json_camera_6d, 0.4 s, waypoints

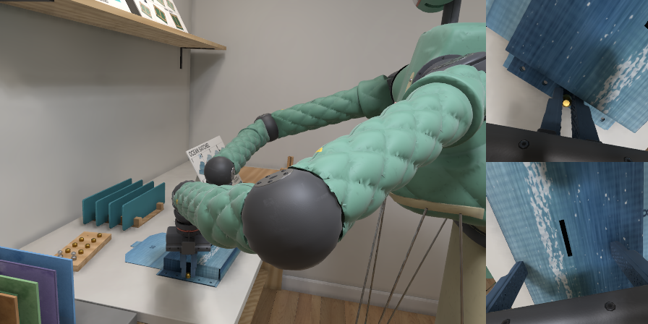R -83 229 1098, -8 97 22, -96 -13 25, 109. L -143 286 966, -6 95 30, 99 3 11, 13. Base. Camera 517, 5 -97 -22
{"right": {"position": [-0.083, 0.229, 1.098], "rotation": [-0.270, 0.193, -0.943, -0.960, -0.134, 0.247], "gripper": 0.109}, "left": {"position": [-0.143, 0.286, 0.966], "rotation": [-0.096, -0.308, 0.947, 0.993, 0.028, 0.110], "gripper": 0.013}, "base": [0.000, 0.000, 0.000]}

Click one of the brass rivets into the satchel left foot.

{"right": {"position": [-0.084, 0.234, 1.100], "rotation": [-0.272, 0.193, -0.943, -0.958, -0.152, 0.245], "gripper": 0.110}, "left": {"position": [-0.145, 0.282, 0.968], "rotation": [-0.096, -0.310, 0.946, 0.993, 0.030, 0.111], "gripper": 0.001}, "base": [0.000, 0.000, 0.000]}
